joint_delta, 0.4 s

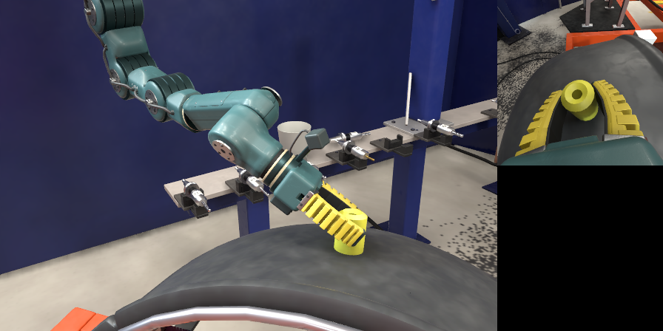R joints -89 18 52 33 27 -54 134, -17 677 372, -35 75 -56, 82 54 19, 41. Torso joints 366. Base. Camera 468 1032 760, -57 -71 -42, -76 64 -6

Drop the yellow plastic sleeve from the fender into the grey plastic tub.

R500500507502498492504490 B500500500
